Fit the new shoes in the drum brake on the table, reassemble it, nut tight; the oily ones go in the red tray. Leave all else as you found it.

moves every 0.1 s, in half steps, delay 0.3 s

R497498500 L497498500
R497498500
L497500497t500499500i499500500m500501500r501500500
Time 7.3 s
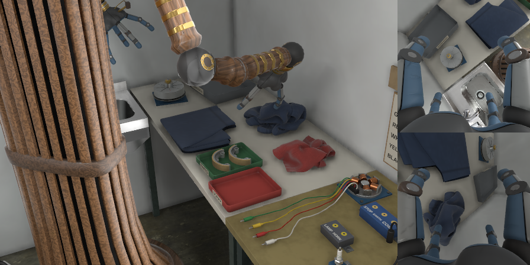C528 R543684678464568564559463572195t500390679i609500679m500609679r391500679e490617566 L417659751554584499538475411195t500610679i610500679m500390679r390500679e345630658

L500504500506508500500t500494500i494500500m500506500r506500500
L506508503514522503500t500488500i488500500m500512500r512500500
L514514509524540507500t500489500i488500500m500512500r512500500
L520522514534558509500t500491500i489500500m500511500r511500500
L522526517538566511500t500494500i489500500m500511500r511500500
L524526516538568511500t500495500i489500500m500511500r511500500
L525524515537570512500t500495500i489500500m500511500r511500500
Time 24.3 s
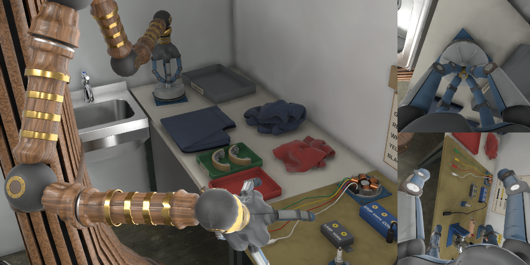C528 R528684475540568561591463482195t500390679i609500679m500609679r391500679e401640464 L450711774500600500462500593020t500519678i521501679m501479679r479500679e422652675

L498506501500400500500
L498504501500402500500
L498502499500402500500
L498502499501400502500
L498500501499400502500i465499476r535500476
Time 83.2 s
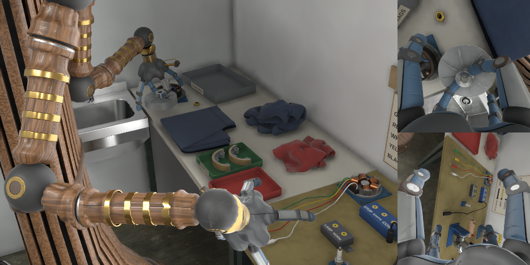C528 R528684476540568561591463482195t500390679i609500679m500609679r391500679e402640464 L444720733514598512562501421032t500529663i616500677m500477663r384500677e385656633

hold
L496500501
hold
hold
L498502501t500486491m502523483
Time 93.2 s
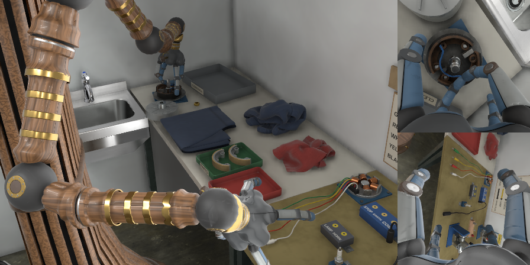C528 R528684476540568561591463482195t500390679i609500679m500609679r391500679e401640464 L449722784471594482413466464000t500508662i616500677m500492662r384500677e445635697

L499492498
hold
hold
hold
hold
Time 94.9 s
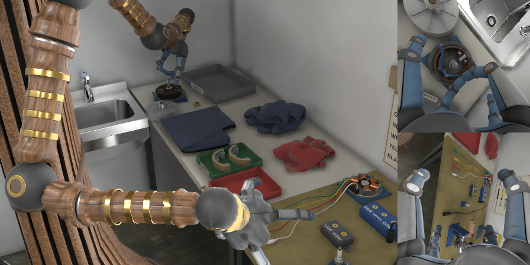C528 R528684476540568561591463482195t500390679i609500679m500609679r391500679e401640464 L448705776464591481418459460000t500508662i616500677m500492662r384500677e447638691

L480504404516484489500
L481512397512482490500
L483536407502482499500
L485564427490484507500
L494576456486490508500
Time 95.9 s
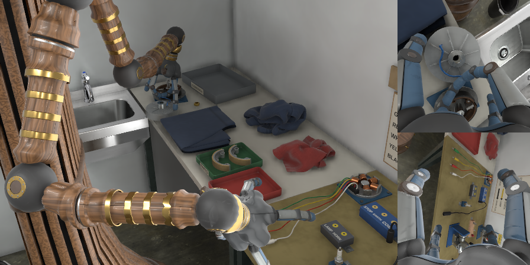C528 R529684476540568561591463482195t500390679i609500679m500609679r391500679e401640464 L443723743469593482427465441000t500508661i616500677m500492662r384500677e426655658

hold
Lt500494495i498500500m500509493r501500501
Lt500497497m500505496
Lt500499499i499500500m500502499r501500500
Lt500501500m500499500r500500499
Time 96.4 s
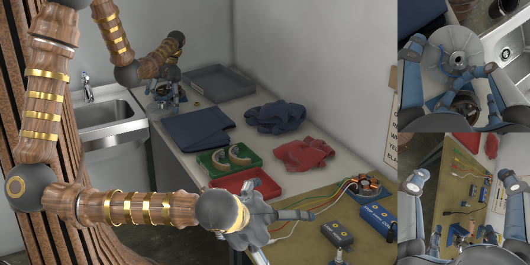C528 R528684475540568561591463482195t500390679i609500679m500609679r391500679e401640464 L443724742469593482427465441000t500508661i616500677m500492662r384500677e426655659

Lt500501500i499500501r499500499
Lt500502500i499500501m500498500
Lt500503500i500500501m500497500
Lt500505500i502500499m500495500r498500499
Lt500507501i516500492m500492501r486500493
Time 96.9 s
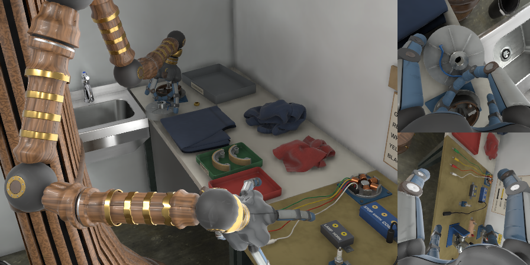C528 R528684476540568561591463482195t500390679i609500679m500609679r391500679e401640464 L443724742469593482427465441000t500509661i616500677m499491662r385500677e426655658

Lt500506501i519500489r478500488
Lt500504501i518500489r479500488
Lt500502501i512500491r485500490
Li512500491r490500492
hold
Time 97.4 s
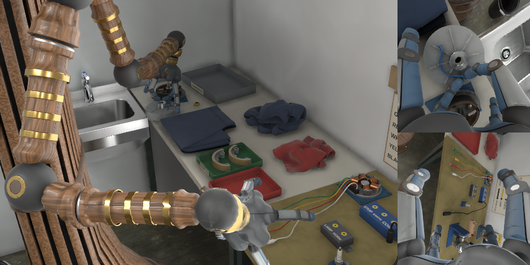C528 R528684476540568561591463482195t500390679i609500679m500609679r391500679e401640464 L443724742469593482427465441016t500518662i635500667m499482663r363500665e426655658

Li506500495r496500496
hold
L498492501
L498482501i501500499r499500499
L497464505501498498500
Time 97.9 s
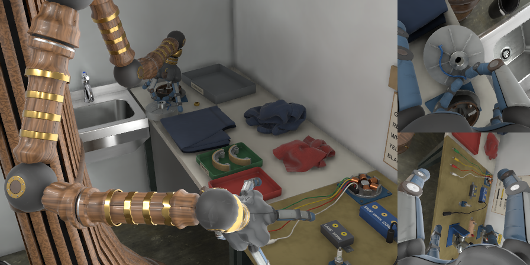C528 R528684476540568561591463482195t500390679i609500679m500609679r391500679e401640464 L443724742469593482427465441017t500518663i645500658m499482663r355500658e426655658

L496446509502498493500
L498438521504496486500
L498442530507492481500
L498458528506492484500
L499476519501496489500
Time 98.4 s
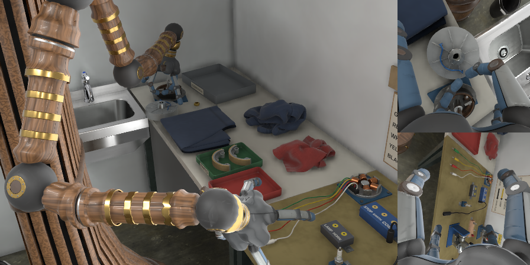C528 R528684476540568561591463482195t500390679i609500679m500609679r391500679e401640464 L444712746477596485426472438017t500518663i646500658m499482663r355500658e426655659

L499488511
hold
hold
hold
hold
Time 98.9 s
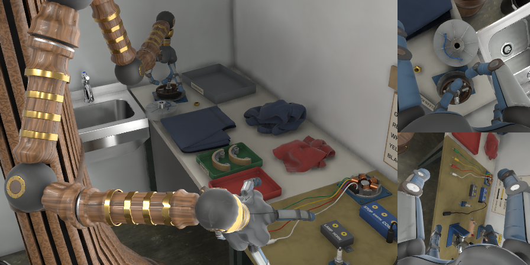C528 R529684476540568561591463482195t500390679i609500679m500609679r391500679e401640464 L444707749484598485426478436017t500518663i646500658m499482663r355500658e427655661

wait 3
L498500501t500503502i499500501m501497502r500500501
Lt500518512i492500506m501481512r507500506
L498500501t500547519i480500514m500455519r520500514
Lt500572516i470500518m500430516r529500518
Lt500564506i472500515m500432506r522500512
Lt500547496m500450497r517500506
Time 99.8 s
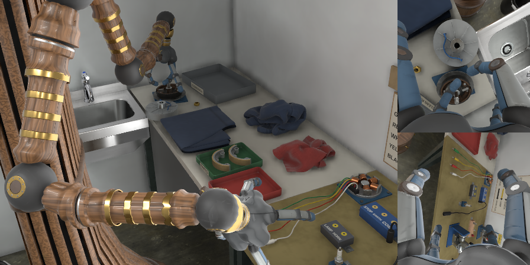C528 R528684476540568561591463482195t500390679i609500679m500609679r391500679e401640464 L444707749484598485426478436075t500549679i634500667m500454679r369500670e427655661

Lm500473495
hold
hold
hold
L499498511499498498500t500491500i495500500m500504500r505500500
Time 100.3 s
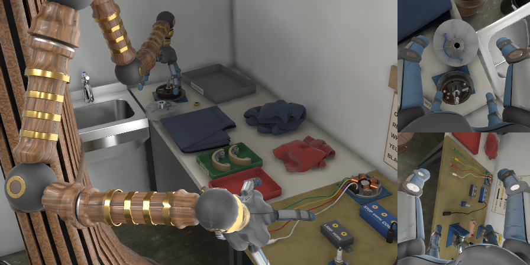C528 R528684476540568561591463482195t500390679i609500679m500609679r391500679e401640464 L444707749484598485426478436195t500609679i611500678m500391679r390500679e427655661

L501494525501494496500t500487500i489500500m500510500r511500500
L501490546500490494500t500488500i488500500m500512500r512500500e539484534
L502488566500486494500t500492500i488500500m500511500r512500500e550476552
L506486577500484492500t500495500i488500500m500511500r512500500
L504484584502482491500t500496500i488500500m500511500r512500500
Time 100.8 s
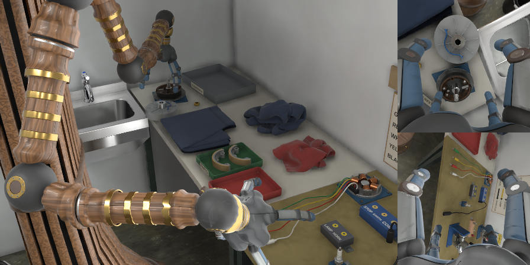C528 R528684475540568561591463482195t500390679i609500679m500609679r391500679e401640464 L444706755487598485429480433178t500598679i600500679m500400679r400500679e432653665

L504482584502482491500t500495500i488500500m500511500r512500500
L503482582502482491500t500494500i488500500m500511500r512500500
L504486580502482491500t500492500i488500500m500511500r512500500
L504492570502486491500t500492500i488500500m500511500r512500500
L501504548503490495500t500491500i488500500m500511500r512500500
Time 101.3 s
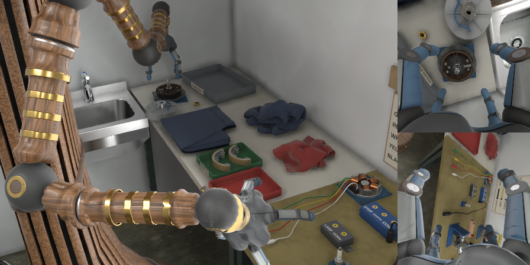C528 R528684476540568561591463482195t500390679i609500679m500609679r391500679e401640464 L446702777498598483440485422153t500589679i583500679m500416679r418500679e443642686

L500516523501494498500t500491500i488500500m500512500r512500500
L500516506t500491500i488500500m500512500r512500500
L498510501t500491500i488500500m500512500r512500500
L498506499t500490500i488500500m500512500r512500500
L498506499t500488500i488500500m500512500r512500500
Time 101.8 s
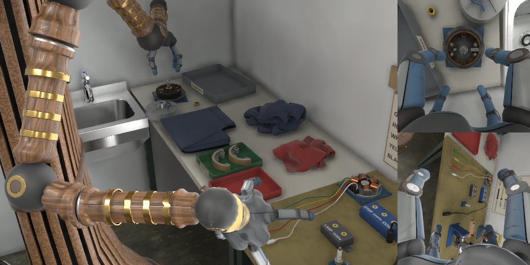C528 R528684476540568561591463482195t500390679i609500679m500609679r391500679e401640464 L447704789504598482446487417123t500576679i565500679m500433679r436500679e445635697

L499506498t500488500i488500500m500513500r512500500
L499506498t500488500i488500500m500513500r512500500
L498506499t500488500i488500500m500513500r512500500
L498506499t500488500i488500500m500513500r512500500
L498506499t500488500i488500500m500513500r512500500
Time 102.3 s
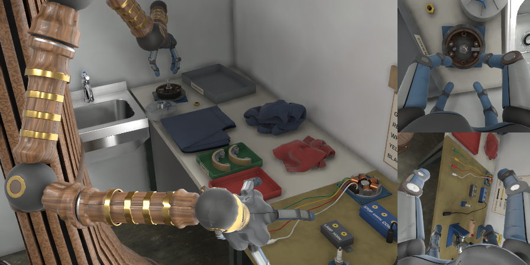C528 R528684476540568561591463482195t500390679i609500679m500609679r391500679e401640464 L447707789504598483446487417084t500557679i546500679m500453679r455500679e444635697

L499506498t500487500i487500500m500513500r513500500
L499506498t500487500i489500500m500508500r506500500
L498506499t500487500i494500500m500507500r506500500
L498506499t500488499i496500499m500504499
L499506498t500497498i492500497m500509497r509500497
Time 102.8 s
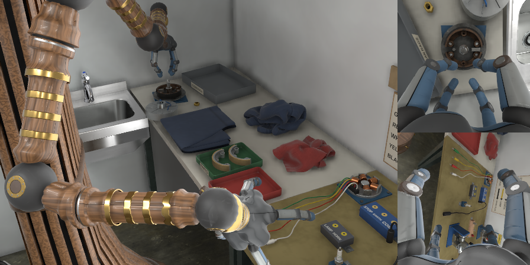C528 R528684476540568561591463482195t500390679i609500679m500609679r391500679e401640464 L447709789504598483446487417047t500537679i529500679m500470680r470500679e444636697

L500504500t500498500i499500500m500502500r502500500
L498504501t500499500i498500499m500503499r503500499
Lt500491497i492500495m500509495r509500495
Lt500499500i502500500m500498500r498500500
Lt500499500i499500500m500501500r501500500
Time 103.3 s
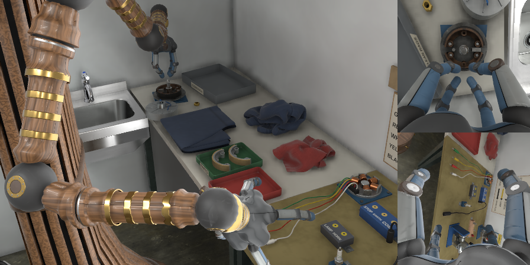C528 R528684476540568561591463482195t500390679i609500679m500609679r391500679e401640464 L447710789504598483446487417034t500529679i524500678m500476679r475500678e444635697

Lt500497499i495500498m500504498r505500498
Lt500491495i486500493m500514493r514500493
Lt500501501i503500502m500497501r497500501
Li510500504m500490504r490500504
Lt500506504i512500506m500488506
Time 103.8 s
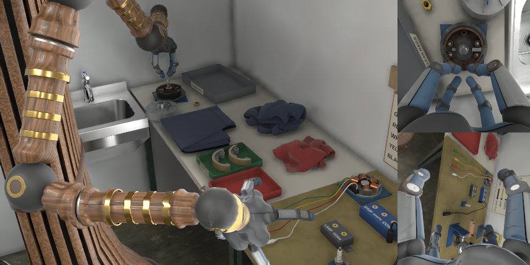C528 R528684476540568561591463482195t500390679i609500679m500609679r391500679e401640464 L447711789504598483446487417019t500522676i516500674m500483674r484500674e444636697

hold
Lr498500501
hold
L499496496
hold
L498498499
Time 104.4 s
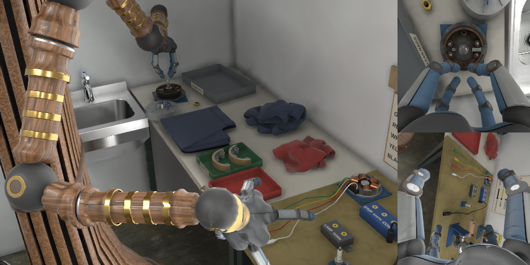C528 R528684476540568561591463482195t500390679i609500679m500609679r391500679e401640464 L447711789504598483446487417033t500527679i526500679m500474679r474500679e444636697

hold
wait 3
L499504498
L499514498
L499528498
L499538498
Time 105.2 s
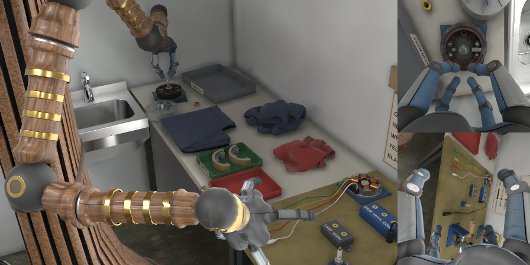C528 R528684476540568561591463482195t500390679i609500679m500609679r391500679e401640464 L447710789504598483446488417033t500527679i526500679m500474679r474500679e443636697

L500540500
L498534501
L498524499
L499514498
L499506498
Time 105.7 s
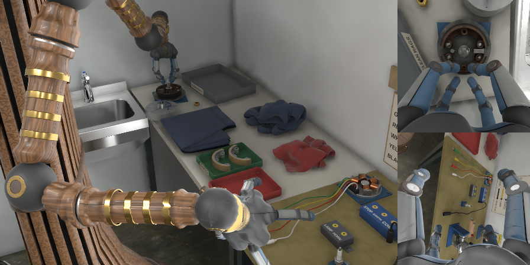C528 R528684476540568561591463482195t500390679i609500679m500609679r391500679e401640464 L448720789504598482446487417033t500527679i526500679m500474679r474500679e442635698

hold
hold
Lt500497500i497500500m500503500r502500500
Lt500492500i492500500m500509500r508500500
Lt500488500i488500500m500512500r512500500
Lt500498499i496500498m500504498r503500499
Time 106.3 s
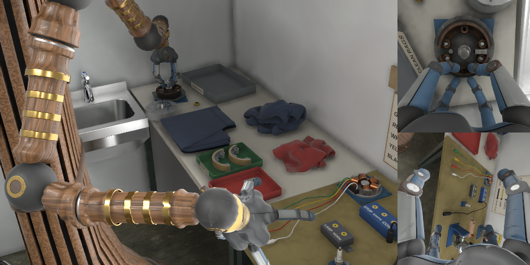C528 R528684476540568561591463482195t500390679i609500679m500609679r391500679e401640464 L447723789504598483446487417032t500526679i526500679m500474679r474500679e442635698

Lt500495497i490500495m500509495r508500496
Li493499495
Lt500493497i492499497m500509496r508500496
L498490499i492498497m500510496r508500496
L498482499t500493497i491498496m500511495r509501496
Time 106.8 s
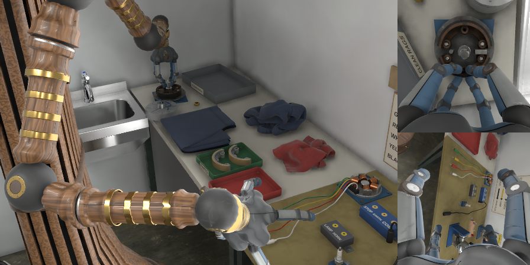C528 R528684476540568561591463482195t500390679i609500679m500609679r391500679e401640464 L448723789504598483446487417016t500518678i518501678m500482678r482500678e442636698

L498470501t500492496i490498495m500512494r511501495
L498462501t500491496i489498494m500513493r511501494
L498466501t500491495i488498493m500514492r512501493
L498476499t500490495i487498493m501515492r513502493
L498486499i487498493m501516491r514502492
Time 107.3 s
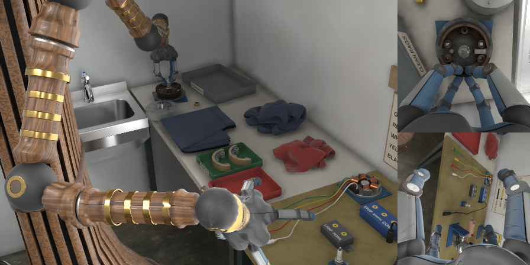C528 R528684476540568561591463482195t500390679i609500679m500609679r391500679e401640464 L447717789504599483446488417014t500517678i516501678m499483678r483499678e442636697

Lt500489494i486498492m501517490r515502491
L499498498t500488493i485497491m501518489r517502490
Li484497491m501519489r518502490
Lt500487492i483497490m501520488r519502489
Lt500486492i482497489m501521487r520503488
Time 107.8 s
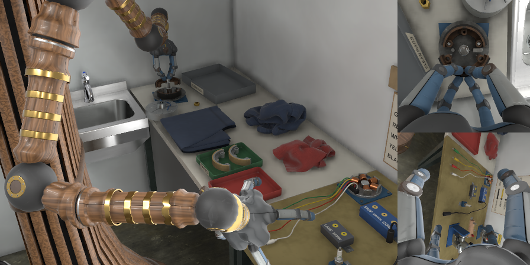C528 R528684476540568561591463482195t500390679i609500679m500609679r391500679e401640464 L447714789504598483446488417013t500517678i516501678m499484678r483499678e443636697

L498496499i481497489m501522487
L498486499
L499472498
L501448498
L505428490502502499500i482496489m501522486r521503487e518500489
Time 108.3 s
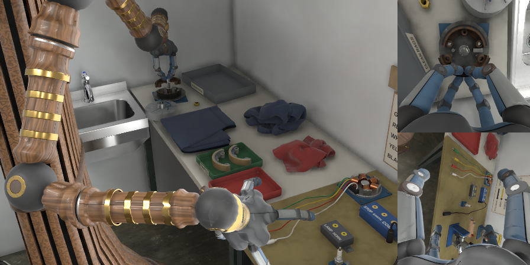C528 R528684476540568561591463482195t500390679i609500679m500609679r391500679e401640464 L447714789504598483446487417012t500516678i515501677m499484678r483499678e443636697

L522426467508508498500
L540438438514512498500
L553464418522514496500
L559484410527516494500
L557494411529518492500
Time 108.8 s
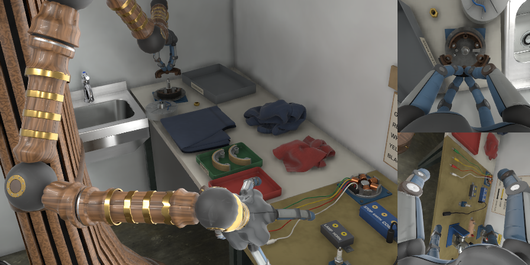C528 R528684476540568561591463482195t500390679i609500679m500609679r391500679e401640464 L453697782504599490441494419012t500516677i515501678m499484678r483499678e446641687

L557496415528518490500
L555498415526516488500t499486492i482495489r521504487
L555498415525516486500
L553500416525518486500
L550500415525518485500
